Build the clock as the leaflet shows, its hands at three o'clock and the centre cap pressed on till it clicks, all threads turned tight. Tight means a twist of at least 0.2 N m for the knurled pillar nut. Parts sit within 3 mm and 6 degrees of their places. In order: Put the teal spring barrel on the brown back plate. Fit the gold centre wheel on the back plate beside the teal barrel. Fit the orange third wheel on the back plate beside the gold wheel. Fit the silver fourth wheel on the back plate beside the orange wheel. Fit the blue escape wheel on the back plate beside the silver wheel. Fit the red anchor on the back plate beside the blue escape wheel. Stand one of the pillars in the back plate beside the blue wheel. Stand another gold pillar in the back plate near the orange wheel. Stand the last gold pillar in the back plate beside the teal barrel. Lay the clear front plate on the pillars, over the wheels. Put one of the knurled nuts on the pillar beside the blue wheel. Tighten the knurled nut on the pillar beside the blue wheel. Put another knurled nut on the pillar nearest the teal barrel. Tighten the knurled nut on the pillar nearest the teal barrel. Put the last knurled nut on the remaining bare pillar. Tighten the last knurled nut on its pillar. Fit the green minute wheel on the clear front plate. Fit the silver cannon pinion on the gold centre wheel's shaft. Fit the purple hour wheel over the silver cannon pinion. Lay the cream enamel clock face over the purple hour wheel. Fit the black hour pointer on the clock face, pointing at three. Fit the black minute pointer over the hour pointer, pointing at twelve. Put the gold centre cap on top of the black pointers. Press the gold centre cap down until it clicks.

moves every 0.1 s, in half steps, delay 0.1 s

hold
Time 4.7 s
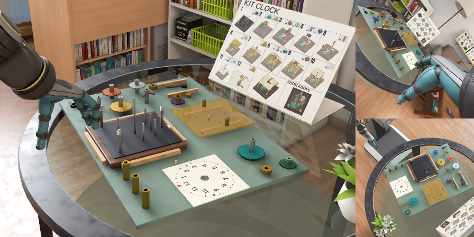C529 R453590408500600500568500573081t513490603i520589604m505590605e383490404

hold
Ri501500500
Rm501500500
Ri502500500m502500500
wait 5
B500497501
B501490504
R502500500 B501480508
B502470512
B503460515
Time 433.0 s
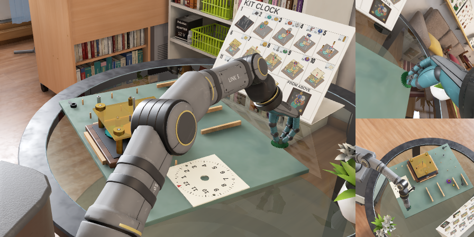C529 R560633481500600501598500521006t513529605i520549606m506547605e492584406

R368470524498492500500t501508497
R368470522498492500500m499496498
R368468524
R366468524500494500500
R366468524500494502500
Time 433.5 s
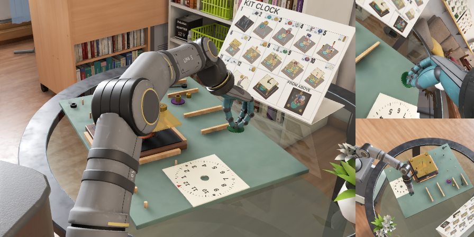C529 R529626486501600500596499526006t513530604i520549606m505547605e475574403

R368468524500492502500
R368470524
R368468524500494500500
R368468524500494500500
R368468524500492500500i499495498m500497499
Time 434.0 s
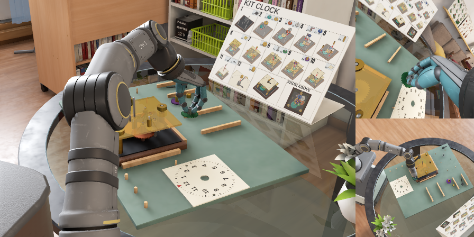C529 R504620491500600501595500530006t513530604i520549606m505547605e467573402

R368470524498492500500
R368472524498492500500
R386490521
R415522516500496502500
R451548508
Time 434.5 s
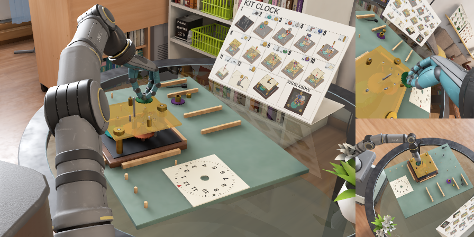C529 R474615496501600500593499536006t513530604i521548605m505547605e457581407

R478560504
R494550501
hold
hold
hold
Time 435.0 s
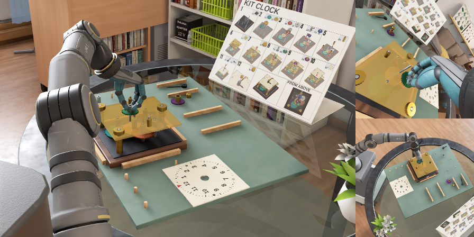C529 R470624497500600500593500536006t513530604i521548605m505547605e455581406

hold
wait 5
R500508500502500498500
R500514500504500497500
R500520500
R500516502
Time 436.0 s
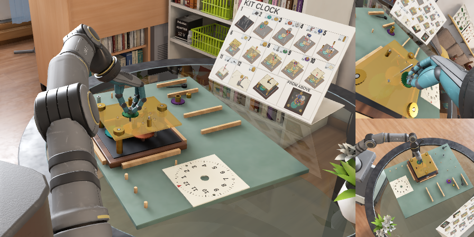C529 R470626497501600501593499536006t513530604i521548605m505547605e455581406

R500516500
R500516500
R500518498
R502516498
hold
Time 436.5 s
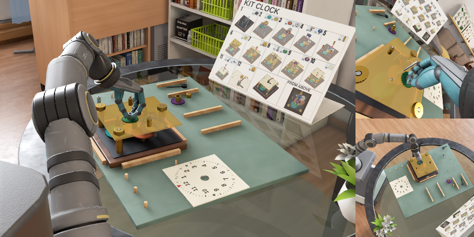C529 R470630497501600502593498536006t513530604i521548605m505547605e454581406

R502504500
hold
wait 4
Rt500504499i499497499m500498499
Rt501500500i500499500m500499500
Rt500499500i500501500m500501500
